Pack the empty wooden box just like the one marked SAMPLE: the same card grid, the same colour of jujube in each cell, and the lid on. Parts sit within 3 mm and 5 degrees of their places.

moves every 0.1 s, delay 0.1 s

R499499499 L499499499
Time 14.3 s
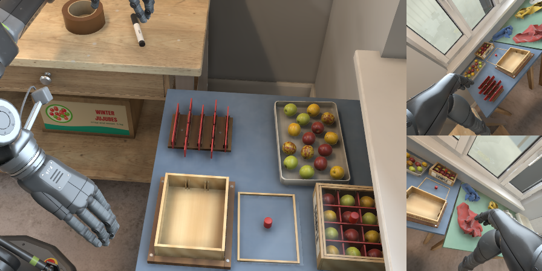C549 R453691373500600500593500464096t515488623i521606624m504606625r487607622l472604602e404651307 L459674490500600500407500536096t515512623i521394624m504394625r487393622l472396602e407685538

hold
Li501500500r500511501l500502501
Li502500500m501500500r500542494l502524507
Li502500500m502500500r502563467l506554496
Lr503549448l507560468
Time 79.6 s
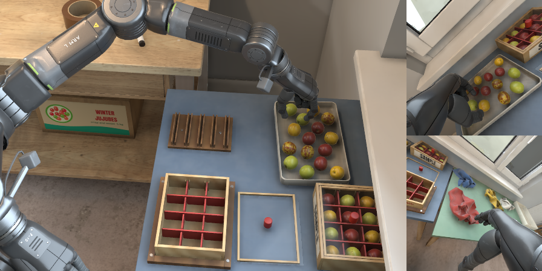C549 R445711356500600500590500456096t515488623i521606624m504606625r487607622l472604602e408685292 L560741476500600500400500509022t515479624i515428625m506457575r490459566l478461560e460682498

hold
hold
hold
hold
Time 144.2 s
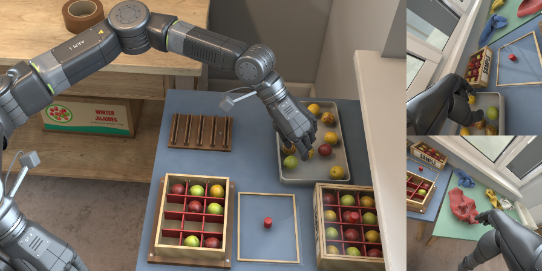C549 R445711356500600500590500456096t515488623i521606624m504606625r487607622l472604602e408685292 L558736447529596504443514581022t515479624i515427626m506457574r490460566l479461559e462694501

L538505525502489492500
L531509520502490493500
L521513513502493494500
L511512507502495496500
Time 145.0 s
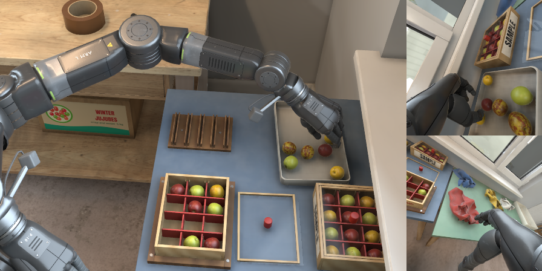C549 R445711356500600500590500456096t515488623i521606624m504606625r487607622l472604602e408685292 L576743459539591513431520570022t515479624i515427626m506457574r490460566l479461559e467698493

hold
L499506499
L499514499
L498517499500501500500e502506497
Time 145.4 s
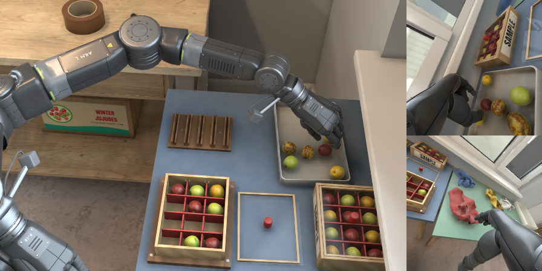C549 R445711356500600500590500456096t515488623i521606624m504606625r487607622l472604602e408685292 L576746459539591513431520570022t515479624i515427626m506457574r490460566l479461559e468699493

L498514499e502503497
L498507499e503501496
L498502499
hold
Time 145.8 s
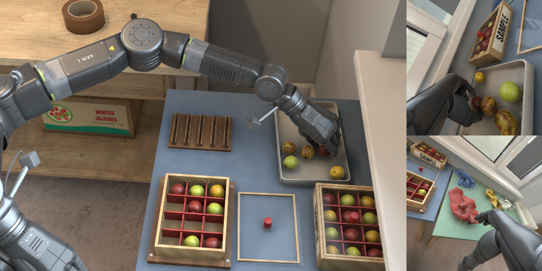C549 R445711356500600500590500456096t515488623i521606624m504606625r487607622l472604602e408685292 L576750459540591512432520571022t515479624i515427626m506457574r490460566l479461559e468699493

hold
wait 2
Lt500495500i500506500
hold
Lt500495500i500506500
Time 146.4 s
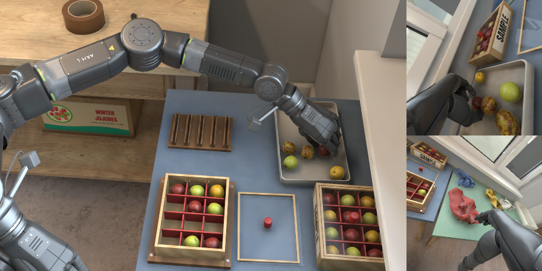C549 R445711356500600500590500456096t515488623i521606624m504606625r487607622l472604602e408685292 L576750459540591512432520571018t515477625i515430626m506457574r490460566l479461559e468699493

Lt500499499i500503499
Lt500495498i501507498m500500499r500500499l500499499
Lt500492498i501508498m500500497r500500497l501500497
L499493500l501500497
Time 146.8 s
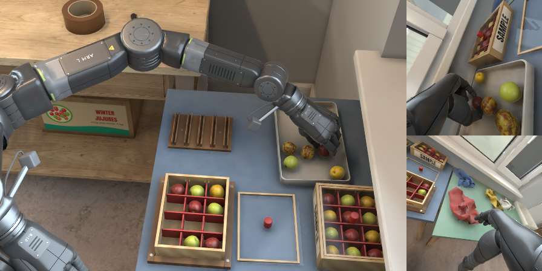C549 R445711356500600500590500456096t515488623i521606624m504606625r487607622l472604602e408685292 L576750459540591512432520571016t515476624i515433625m506457573r490460565l479461559e468699493

L499484500m500500497r500500497l501500497
L495473497499500501500t501493499m500500497r500500497l500500498
L489466492499500503500m500500497l500500498
L479466486499501504500m500500497r500500497l500499498
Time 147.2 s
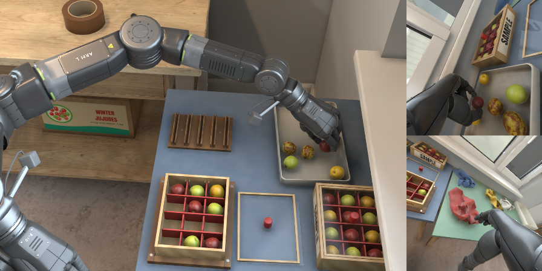C549 R445711356500600500590500456096t515488623i521606624m504606625r487607622l472604602e408685292 L575743458538592512432520570015t515475624i515433625m506457569r491460561l479461555e467695493

L468474478498501505500
L460484474498501506500m500500497r499499498l500499498
L457491471498502507500
L457496471499502507500
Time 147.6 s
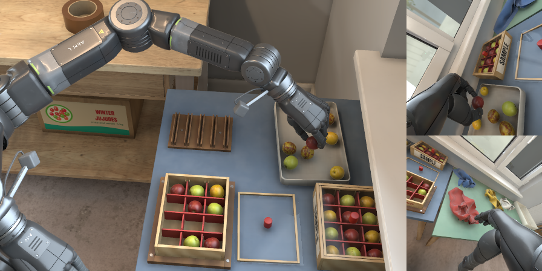C549 R445711356500600500590500456096t515488623i521606624m504606625r487607622l472604602e408685292 L561734449532594509432517571015t515475624i515433625m506457566r490460559l479460553e461686499

L456498469499502507500m500499499r500499499l500499499
L456498469498501507500
L456498470498501507500
L457498470498502506500
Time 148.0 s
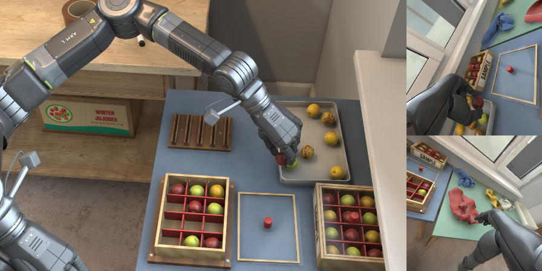C549 R445711356500600500590500456096t515488623i521606624m504606625r487607622l472604602e408685292 L545734438524597506432512572016t515475624i515433625m506456564r490459558l478459552e457682502

L457498470498502506500
L457498470498501507500e498494499
L457498470499501507500
L456499470499502507500
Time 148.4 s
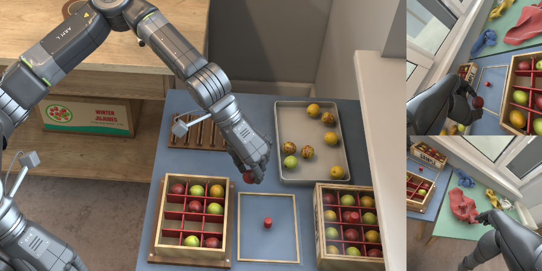C549 R445711356500600500590500456096t515488623i521606624m504606625r487607622l472604602e408685293 L524733423514599503432507573016t515475624i515433625m506456564r490459558l478459552e455678503

L457500470498502506500
L459502471498501506500
L461506473499501506500
L469511479499501505500
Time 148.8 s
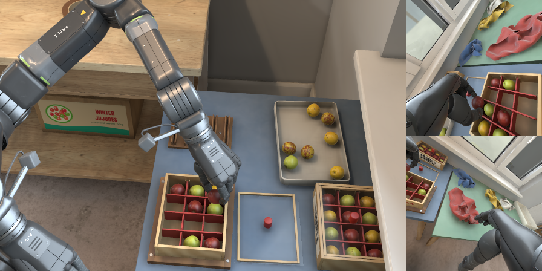C549 R445711356500600500590500456096t515488623i521606624m504606625r487607622l472604602e408685293 L506734411505600501433503574016t515475624i515433625m506456564r490459558l478459552e455673499

L480515487499501504500
L490513494499501503500
L496506497
hold
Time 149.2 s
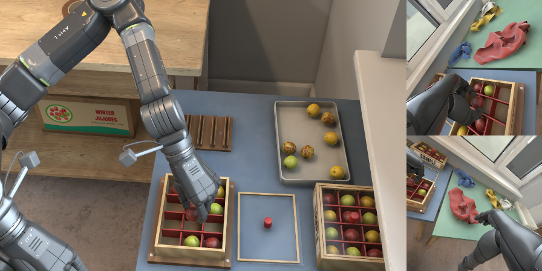C549 R445711356500600500590500456096t515488623i521606624m504606625r487607622l472604602e408685293 L499740406500600500434500575016t515475624i515433625m506456564r490459558l478459552e457673497

hold
L499499500
L499501500
L499506500
L499509500
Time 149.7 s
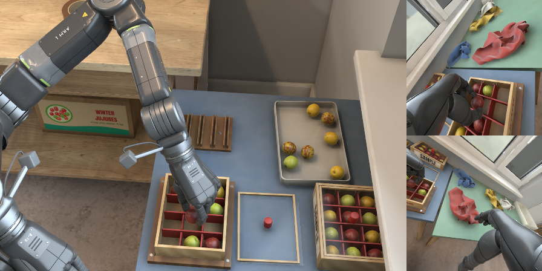C549 R445711356500600500590500456096t515488623i521606624m504606625r487607622l472604602e408685293 L499741406500600500434500575016t515475624i515433625m506456564r490459558l478459552e457674497

L499509499
L499506499
L498503500
hold
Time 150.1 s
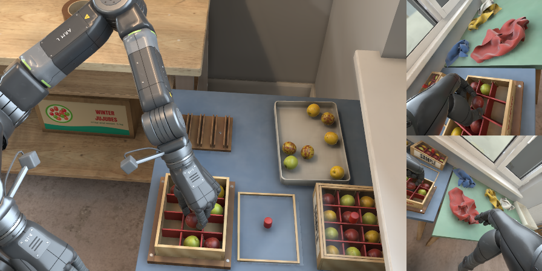C549 R445711356500600500590500456096t515488623i521606624m504606625r487607622l472604602e408685293 L499745406500600500434500575016t515475624i515433625m506456564r490459558l478459552e458675496

hold
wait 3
L500499500
hold
hold
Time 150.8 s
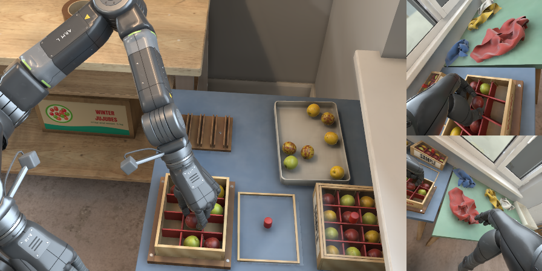C549 R445711356500600500590500456096t515488623i521606624m504606625r487607622l472604602e408685293 L499745406500600500434500575016t515475624i515433625m506456564r490459558l478459552e458675496

L499498500
hold
Lt501495499i501505499r500499500
Lt500498500i500502500
Lt500501500i500499500r500501500
Lt500501500i500499500r500501500
Lt500502500i500498500
Lt500502500i500498500
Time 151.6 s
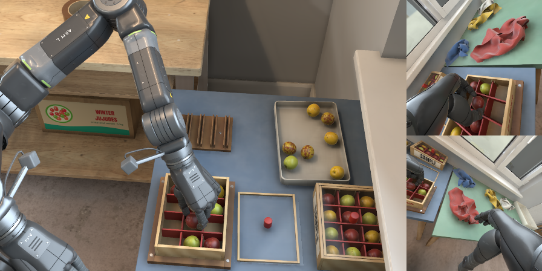C549 R445711356500600500590500456096t515488623i521606624m504606625r487607622l472604602e408685293 L499745406500600500434500575018t515477624i515431626m506456564r490459558l478459552e458675496

Li500497500m500500501r500500501l500500501
Lm500501505r500500502
Lm500500506r500499504l501502505
L499498500m500500506r500500504l501502505
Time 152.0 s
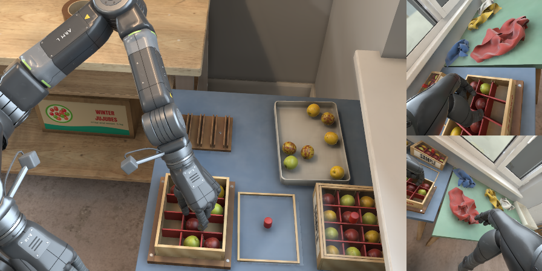C549 R445711356500600500590500456096t515488623i521606624m504606625r487607622l472604602e408685293 L499745406500600500434500575021t515478624i515428626m506457568r490459559l478459553e458675496

L499496500m500500505r500500504l500500503
L499488500l500500502
L501481502500499499500r500500502l500500502e497499503
L510480512500495499500m500500501r500500502
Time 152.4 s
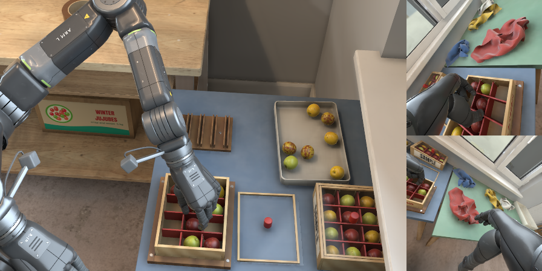C549 R445711356500600500590500456096t515488623i521606624m504606625r487607622l472604602e408685293 L499743406500600500434500576021t515478624i515428626m506457573r490459563l478460557e457674497

L519484524499492499500
L527489534499490498500r500501501l500500501
L531494538499489497500
L533497540499488497500r500501501
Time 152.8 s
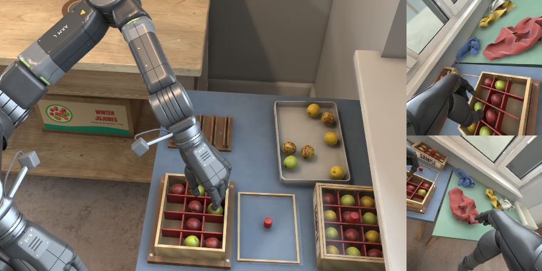C549 R445711356500600500590500456096t515488623i521606624m504606625r487607622l472604602e408685293 L507737415502600499427502568021t515478624i515428626m506457574r490459565l478460559e453676503

L534499541500488497500
L534499541500488497500
L533498540500488498500
L534498540500488497500
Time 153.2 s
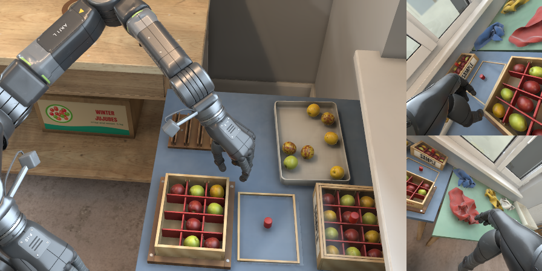C549 R445711356500600500590500456096t515488623i521606624m504606625r487607622l472604602e408685292 L524736435506600498415506553021t515478624i515428626m506457574r490460566l478460560e450681510

L533499540500488497500e500508504
L533499540500488497500e502508502
L533498540500488497500e503506500
L533498540500488497500
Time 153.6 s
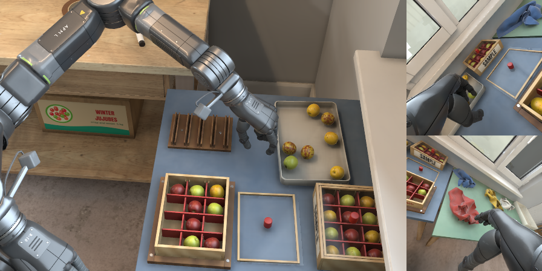C549 R445711356500600500590500456096t515488623i521606624m504606625r487607622l472604602e408685292 L537736450509600499408509539021t515478624i515428626m506457574r490460566l478460560e450683511

L534498540501488497500
L534499540501488497500
L533498539501488496500
L533499540501488496500
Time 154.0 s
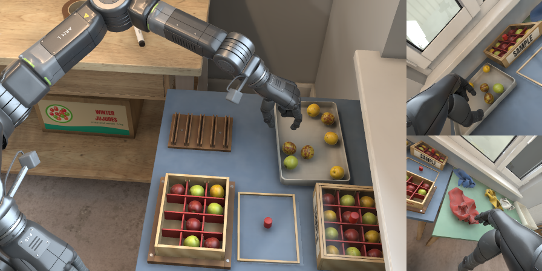C549 R445711356500600500590500456096t515488623i521606624m504606625r487607622l472604602e408685292 L552736468513599501403512522021t515478624i515428626m506457574r490460566l478460560e452684509

L533499539501489497500
L532502537501489497500
L528506533501489497500
L521511525501491497500
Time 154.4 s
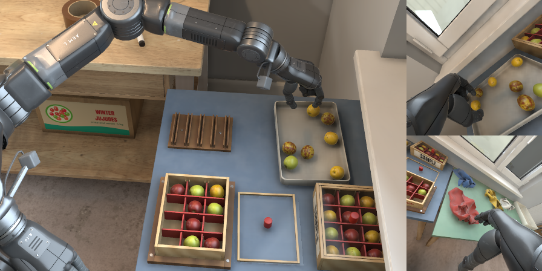C549 R445711356500600500590500456096t515488623i521606624m504606625r487607622l472604602e408685292 L569738487517599505401516503021t515478624i515428626m506457574r490460566l478460560e460688501

L513513515501494498500
L505509506
L501502501501499499500
hold
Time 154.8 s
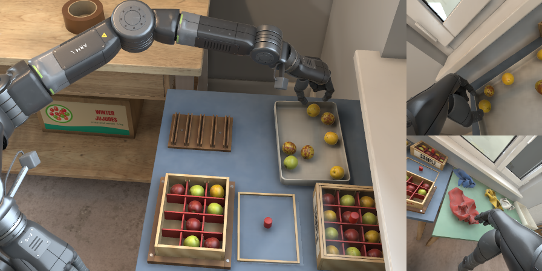C549 R445711356500600500590500456096t515488623i521606624m504606625r487607622l472604602e408685292 L574743493518598507402518496021t515478624i515428626m506457574r490460566l478460560e463691498

L498498499
hold
hold
hold
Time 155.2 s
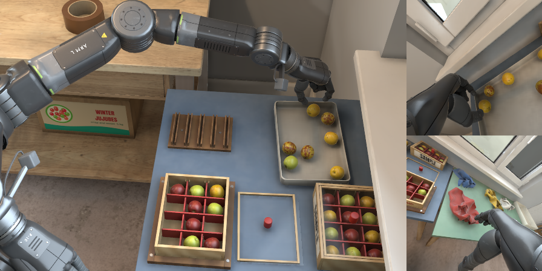C549 R445711356500600500590500456096t515488623i521606624m504606625r487607622l472604602e408685292 L574743493518598507402519496021t515478624i515428626m506457574r490460566l478460560e463690498

hold
L498497499
hold
hold
L498498499
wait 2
L498506499
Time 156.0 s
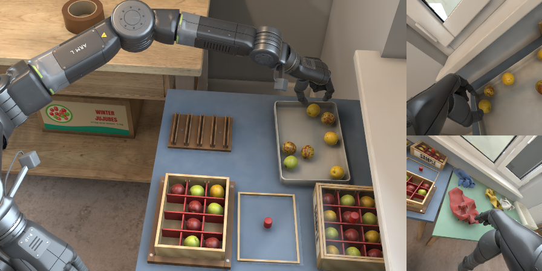C549 R445711356500600500590500456096t515488623i521606624m504606625r487607622l472604602e408685292 L574742493518598507402519496021t515478624i515428626m506457574r490460566l478460560e463690498

L498513498499499500500
L498517499
L499514499
L499507499
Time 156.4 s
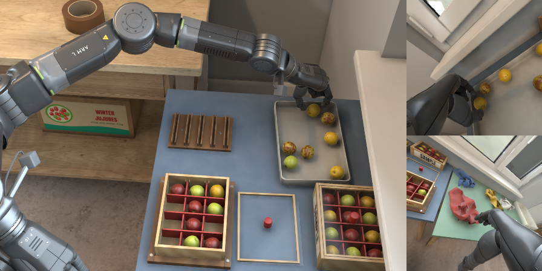C549 R445711356500600500590500456096t515488623i521606624m504606625r487607622l472604602e408685292 L574749493518598506402518495021t515478624i515428626m506457574r490460566l478460560e464693498

L498501499
hold
hold
Lt500497500i500504500
Lt500495500i500506500
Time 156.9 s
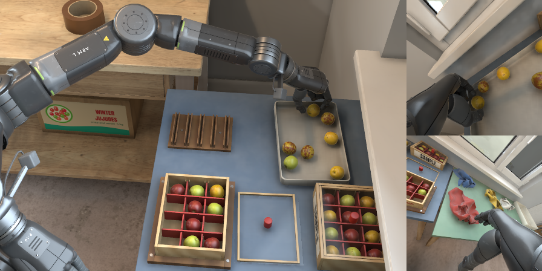C549 R445711356500600500590500456096t515488623i521606624m504606625r487607622l472604602e408685292 L574750493518598506402518495021t515478624i515428626m506457574r490460566l478460560e464693498

Li500506500
Lt500496500i500502500
Lt500497499i500505499r500500499
Lt500493499i501509498m500500497r500500497l501500498
L498496499
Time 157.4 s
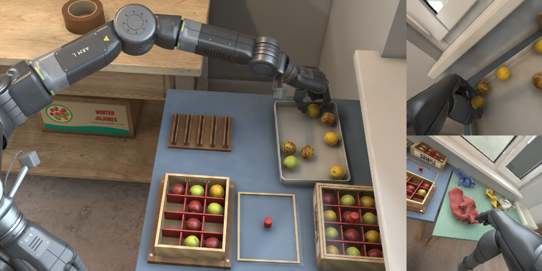C549 R445711356500600500590500456096t515488623i521606624m504606625r487607622l472604602e408685292 L574750493518598506402518495016t515475625i515431626m506457574r490460566l478460560e464693498

L498488499t500492498i501509498m500500497r500500497l501500497
L498478498500501500500i501508498m500500497r500500497
L493468492500507500500t501492498m500500497r500500497l500500498
L487464484500513501500m500500497r500500497l500500498
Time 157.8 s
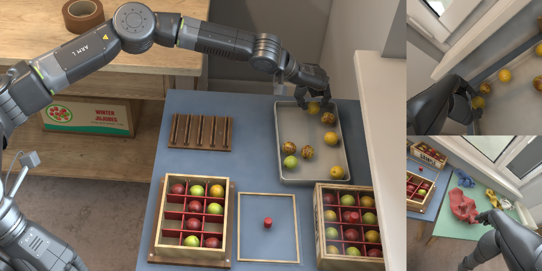C549 R445711356500600500590500456096t515488623i521606624m504606625r487607622l472604602e408685292 L574744492518598506402518497015t515475624i515433626m507457569r490460562l479460556e462690499

L479471473500517502500
L472481463499518503500m500500497r500499498l500499498
L468489458499519503500
L468495457500519503500
